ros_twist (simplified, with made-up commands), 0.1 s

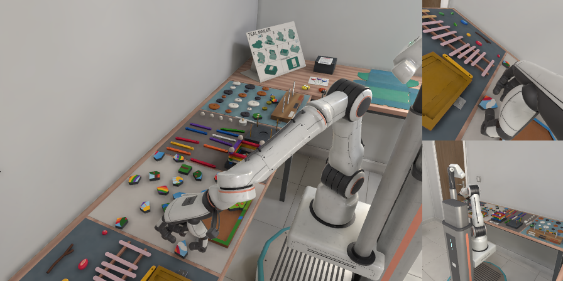R 425 498 27, 2 5 -100, 99 10 3, 23, tips 24 36 155, 24 98 156, 9 61 105, -14 57 93, -30 56 84. Camera 88 960 787, 38 -73 -57, -89 -46 -1

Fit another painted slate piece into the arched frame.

twist: {linear: {x: 0.009, y: 0.016, z: -0.015}, angular: {x: -0.01, y: 0.00, z: 0.08}}
gripper: {position: 0.023}
thumb: {thumb_x: 0.000, thumb_y: 0.000, thumb_z: 0.000}
index: {index_x: 0.000, index_y: 0.000, index_z: 0.000}
middle: {middle_x: 0.000, middle_y: 0.000, middle_z: 0.000}
ring: {ring_x: 0.000, ring_y: 0.000, ring_z: 0.000}
little: {little_x: 0.000, little_y: 0.000, little_z: 0.000}
